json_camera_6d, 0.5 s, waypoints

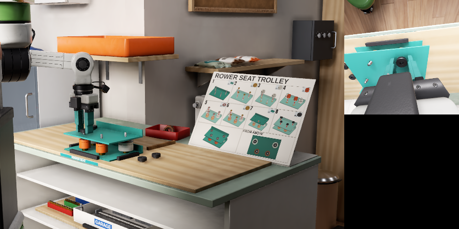R -298 50 1783, 0 99 17, -79 -10 61, 35. Base. Camera 449, 0 -98 -17
{"arm": {"position": [-0.298, 0.050, 1.783], "rotation": [-0.614, 0.136, -0.777, -0.789, -0.103, 0.606], "gripper": 0.035}, "base": [0.000, 0.000, 0.000]}

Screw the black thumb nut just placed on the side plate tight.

{"arm": {"position": [-0.299, 0.049, 1.782], "rotation": [0.466, 0.150, -0.872, -0.885, 0.085, -0.459], "gripper": 0.035}, "base": [0.000, 0.000, 0.000]}
